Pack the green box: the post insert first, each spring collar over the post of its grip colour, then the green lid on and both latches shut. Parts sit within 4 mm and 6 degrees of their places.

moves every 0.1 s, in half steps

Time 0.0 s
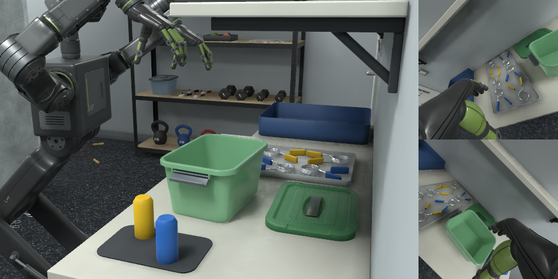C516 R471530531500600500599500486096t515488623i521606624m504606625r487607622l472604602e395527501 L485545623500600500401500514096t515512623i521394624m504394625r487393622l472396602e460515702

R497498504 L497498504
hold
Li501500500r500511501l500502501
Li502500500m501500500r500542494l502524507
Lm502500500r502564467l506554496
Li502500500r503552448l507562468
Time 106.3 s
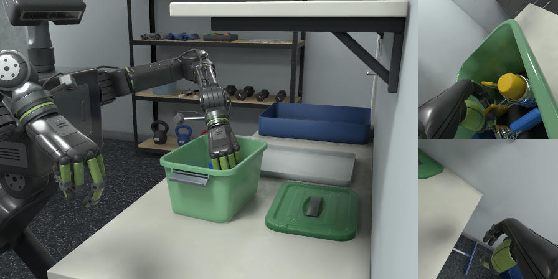C516 R450574419500600500591500458024t515527624i523566626m506566625r490540566l478539559e360554408 L512606517524597495502505600015t514468624i524439625m505439625r490457556l478458551e489543616

Lm500497500r500500503l500502503
Lt501501500i500499500r500501504l500501503
R504498512504500498500t500501500i500499500m500499500 L498486501i500499500m501499500r500502507l501502506
R515498528507498496500 L498466501l500500504
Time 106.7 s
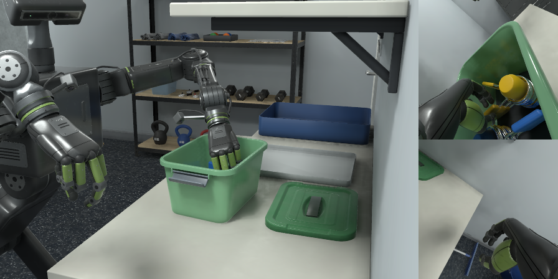C516 R451574421501600502591500458023t515527624i523566626m506566625r490540566l478539559e360553408 L512604517524597495502505600017t515469624i524437625m506437625r490459561l479460555e489543616

R528498549514496493500t500504499i500498499 L499440503i500499500r499500503l500500503
R539498570521494489500t501510498i500495499m500496499r500500498l501500499 L497414504r500500502l500500502
R548498583526494489500t500504500i500495500m500495500r500500499l501500500 L505404502500494500500t500501500i500499500m500499500r500500502e488458499
R554498589527494488500r500501500 L522404499501486502500e490454490
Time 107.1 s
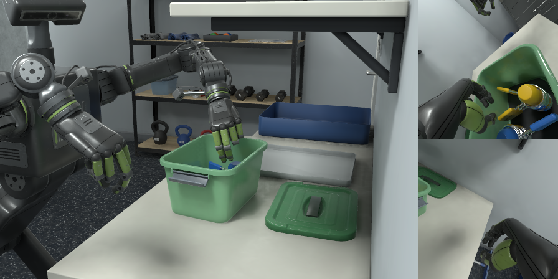C516 R461574437507598519592500462013t515534623i523561625m506562625r490540565l479539559e366550407 L513586517525597496498505600019t515470624i524436625m506436625r490459565l478460558e487536617

R557500590529492487500t500500501i500496500m500496500r500500501l500500501 L547428495501474506500t500502500i500498500m500498500r500500502l500500501e498464474
R557500590532492488500t500502501m500496500 L576464489500460509500i500499500r500501501e505478459
R553500587530494489500t500503500i500495500m500495500 L594494489500450509500t500502500i500498500m500498500l500501501e511488449
R550502582528494489500t500504500 L596510490498446510500e513494443
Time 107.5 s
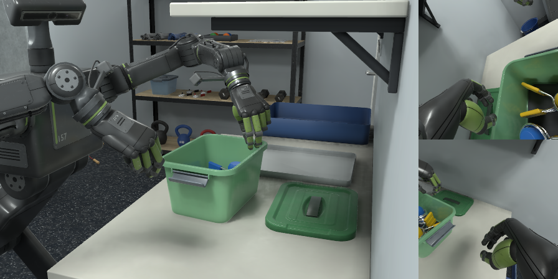C516 R473574457514590540594501467007t515535624i523557625m506557625r490540566l479539560e376545407 L530580515518598503467503594022t514472624i524434625m506434625r490460566l478461559e488531609

R542500571524494490500t500505500i500495500m500495500 L592520490498446508500t501502500l501501501e512498442
R530498552519496492500i500495500m500495500 L587532490498446508500e513508439
R517498532511498494500t500504500i500495500m500495500 L581544491496446509500e514516436
R507498514t500505500 L579558492495446507500
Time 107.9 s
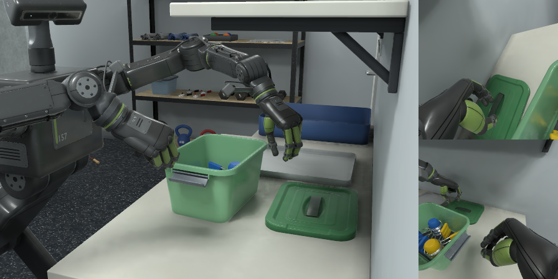C516 R479574467516585551595500470000t515540625i524552626m506551625r490540566l479539560e384543407 L549588512508600506432501573025t515473624i524434625m506434625r490460566l479461560e491532595

Rt500509497i499495498m500496498r500500499l500500499 L576564494494446506500
Rt502521491i497489495m499490494r500500497l500500497 L573568493492444506500
Rt503524489i497488495m499489494l501500497 L570572495494448506500
Rt502514495i498493497m500493497r500500497l501501497 L561576495493456504500
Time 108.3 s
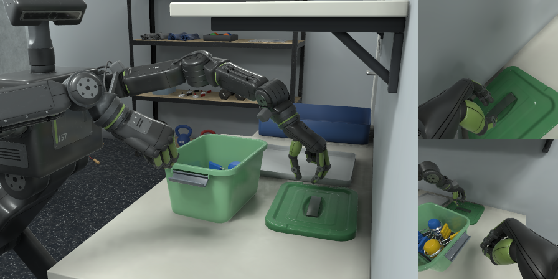C516 R479574467516584551595500470000t515545623i524550625m505549624r490540564l479539557e384543407 L565603511500600503409499542025t515473624i524434625m506434625r490460566l479461560e493542580

Rt501504499i499497499m501499500r500500497l501501497 L542570498494468501500
Rt500500499i500499499m501500500r500500497 L518558500
Ri500499500r500500497l500500498 L504536503
Rt500502499r500501498l500501499 L497516504
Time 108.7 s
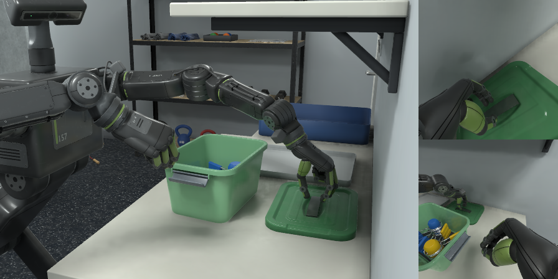C516 R479574467516584551595500470000t515542623i524551626m506550625r490540560l479540554e384543407 L569614510500600501405500532025t515473624i524434625m506434625r490460566l479461560e493551573

hold
Rr500501500
Ri499498499l500499501 L499498503
Rl500499501
hold
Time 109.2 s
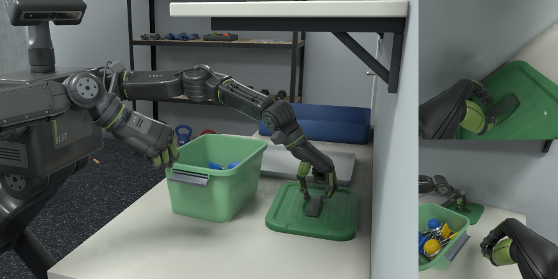C516 R479574467516584551595500470000t515542624i524551625m506550625r490541560l478540555e384544407 L569614510500600501405500532025t515473624i524434625m506434625r490460566l479461560e493551573

R498496505
hold
hold
hold
L499504503e498500492
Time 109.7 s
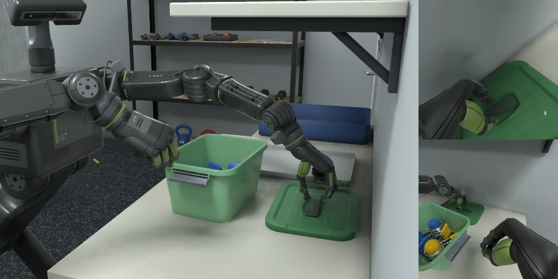C516 R479574467516584551595500470000t515542624i524551625m506550625r490541560l478540555e384543407 L569614510500600501405500533025t515473624i524434625m506434625r490460566l479461560e493551573

L500512504
Ri500498499 L497516504500500500500
L497516504
L499516503
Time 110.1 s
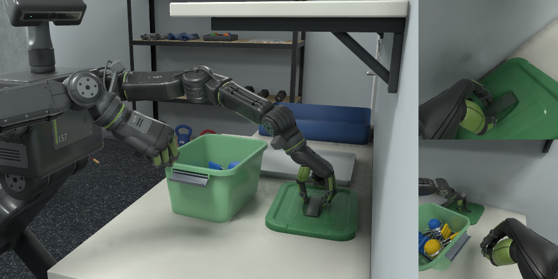C516 R479574467516584551595500470000t515542624i524550625m506550625r490541560l478540555e384544407 L569618510500600501405500532025t515473624i524434625m506434625r490460566l479461560e493552572

L499516503
L497510504t500499501
R499498503
Lt500496500i500503500m500502500
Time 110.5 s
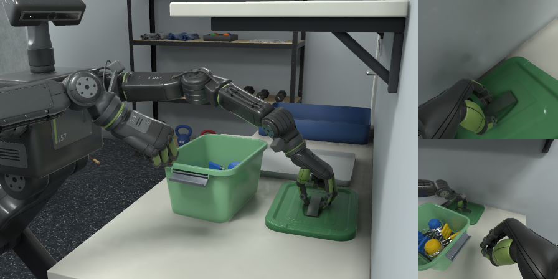C516 R479574467516584551595500470000t515542624i524550625m506550625r490541560l478540555e384544407 L569619510500600501405500532024t515473624i524433625m506434625r490460566l479461560e493553572

Lt501485496i499509498m499508497r500499498l500500498
Lt502474491i498514496m499513495r500500497
Lt503471489i498514495m499514494l501500497
Lt503470488i498515495m500515494r500500497l501499497
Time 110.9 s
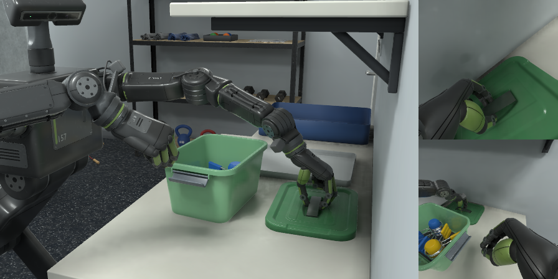C516 R479574467516584551595500470000t515542624i524550625m506550625r490541560l478540555e384544407 L569619510500600501405500533021t515471624i523435625m506435624r490460563l479461557e493553572

Rt499503499 Li498515495r500500497
Lr500500497l500500498
Lr500500497l500500498
hold
L499492503r500499497l500499498
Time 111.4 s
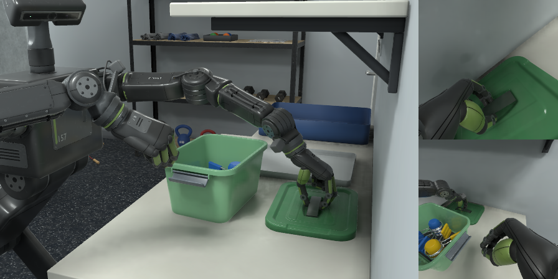C516 R479574467516584551595500470000t515542624i524550625m506550625r490541560l478540555e384544407 L569619510500600501405500532021t515471624i523435625m507435624r490460559l479460554e493553572

L499470503
L499442503
L497418504r499499498l500499498
R496496505500500500500 L493404504e495450503
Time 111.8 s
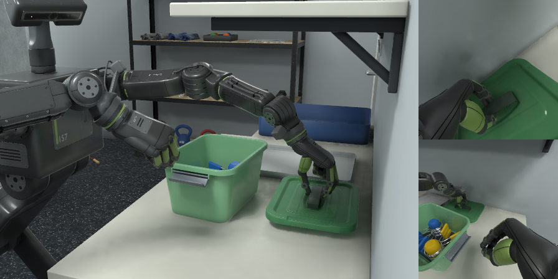C516 R479574467516584551595500470000t515542624i524550625m506550625r490541560l478540555e384544407 L569609510500600501405500532021t515471624i523435625m507435625r490459557l479459552e493548573

L490396503500502500500
L486394503501504497500r500498499
L481396503501506497500
Rt500503499 L471400509499508498500
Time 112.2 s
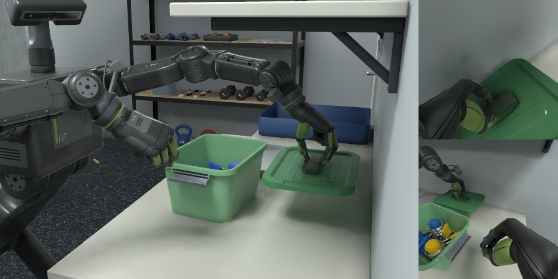C516 R479574467516584551595500470000t515542624i524550625m506550625r490541560l478540555e384543407 L566586510502600501406501535021t515471624i523435625m507435625r490457556l478459551e491536576

R499498503 L457408514499508498500e487442534
L439424521500508500500
L420450529501506502500
L410474534501506502500
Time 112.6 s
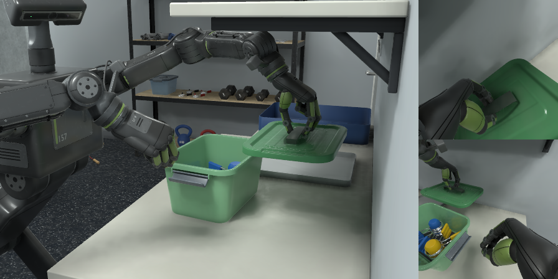C516 R479574467516584551595500470000t515542624i524550625m506550625r490541560l478540555e384543407 L554570514502600501408502540021t515471624i523435625m507435625r490457556l478459551e488524588

L402490534e478464570
L401498530501504502500e476466562
L398502525e478474552
L398504520499502503500e478480543
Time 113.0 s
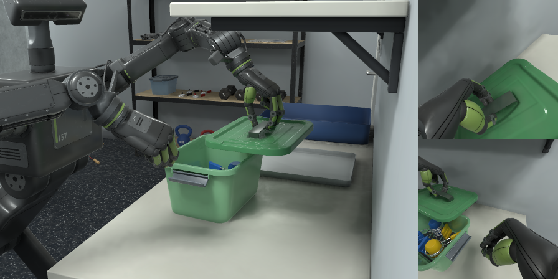C516 R479574467516584551595500470000t515542624i524550625m506550625r490541560l478540555e384543407 L532569520502600502410501543021t515471624i523435625m507435625r490457556l478459551e483517602

L397508516e478482536
L401510514499502503500e483484527
L410512514e484486522
L431518511e490492512
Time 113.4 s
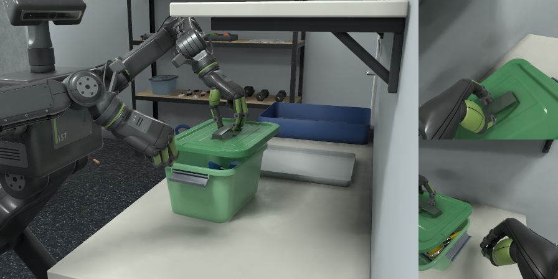C516 R479574467516584551595500470000t515542624i524550625m506550625r490541560l478540555e384543407 L511571523501600501410501544021t515471624i523435625m507435625r490457556l478459551e478513609

L464528505e501502502
L488526502
L496512502
L496500502499500503500
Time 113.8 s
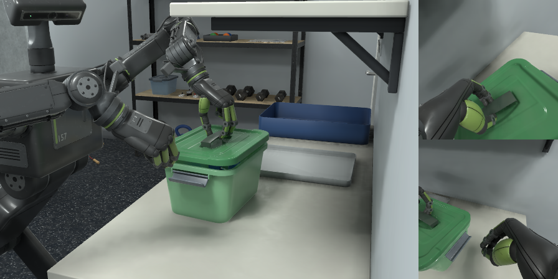C516 R479574467516584551595500470000t515542624i524550625m506550625r490541560l478540555e385543407 L506576523500600501410500544021t515471624i523435625m507435625r490457556l478459551e478513610

hold
hold
L502502504
L505508504
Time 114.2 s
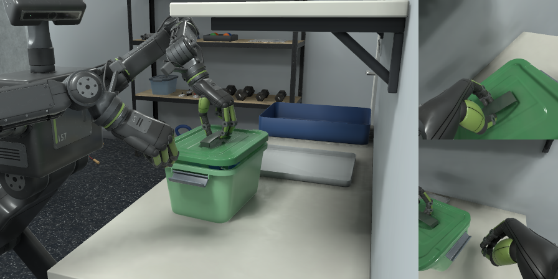C516 R479574467516584551595500470000t515542624i524550625m506550625r490541560l478540555e384543407 L506577523500600500410499544021t515471624i523435625m507435625r490457556l478459551e478514610

L506510506
L505510504
L502510504
L499510503
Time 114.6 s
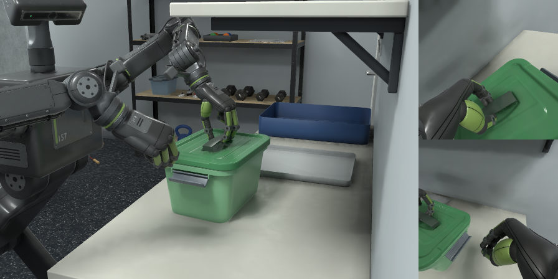C516 R479574467516584551595500470000t515542624i524550625m506550625r490541560l478540555e384543407 L507579524499600501410499544021t515471624i523435625m507435625r490457556l478459551e479515610

L498510501
L496510502
L496508502t504470488m498515494l500499500
L496506500
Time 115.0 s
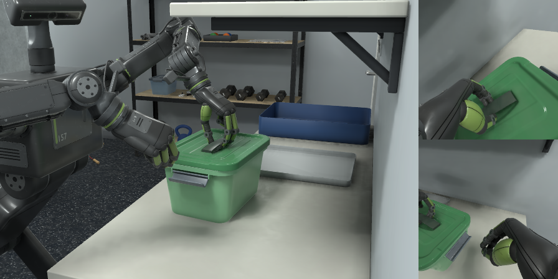C516 R479574467516584551595500470000t515542624i524550625m506550625r490541560l478540555e384543407 L507582524499600501410499544021t515471624i523435625m507435625r490457556l478459551e480516610

L494504501
L491502500
L494500501
L494500501
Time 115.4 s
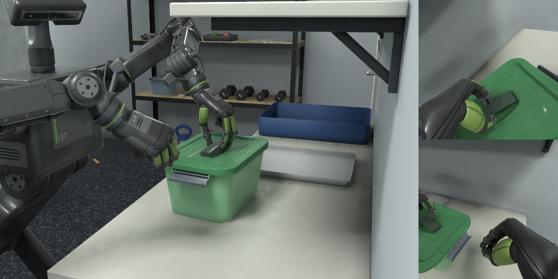C516 R479574467516584551595500470000t515542624i524550625m506550625r490541560l478540555e384543407 L506583523500600501410499544021t515471624i523435625m506435625r490457556l478458551e480516609

L496502502
L499504503
hold
hold
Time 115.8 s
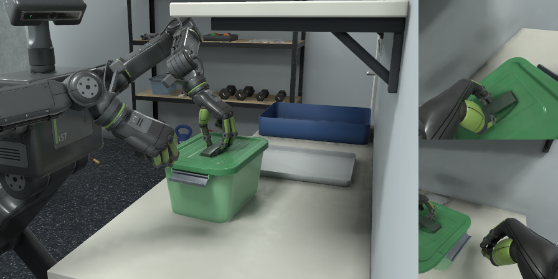C516 R479574467516584551595500470000t515542624i524550625m506550625r490541560l478540555e384543407 L506584523499600501410499544021t515471624i523435625m506435625r490457556l478458551e481516609

L499498503
hold
Lt503477492i499511497m500511496
Lt501492498i500504499m500504499
R500498504 L499496503t500501500i500499500m500499500
R505498513504500498500 L500480504t500503500i500497500m500497500
R509500522508500498500 L503464510498500501500t500500499i499500500m500500499e487488514
R511502526508500498500 L515464537488500504500t500499500i500501500m500501500e483506557
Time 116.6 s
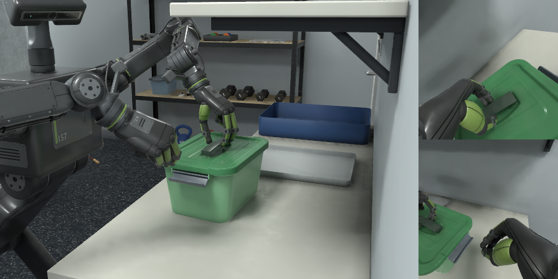C516 R481574470517583554595500470000t515542624i524550625m506550625r490541560l478540555e386543407 L506580524499600500410499544026t515474624i523433625m506433625r490457556l478458551e479515611

R510506524510500497500 L531474567478500509500t500496500i500504500m501504500r500503511l501503509e482538598
R510514524513500495500 L542484591472500515500t500494499i500503499m500502499r500503510l501503508e474562618
R509522520515500494500 L545490598470500516500t500497500i500504500m500504500r500502509l501502507e466574615
R506528515517502493500 L545492598469500514500t500497500i501504500m500504500e460576603
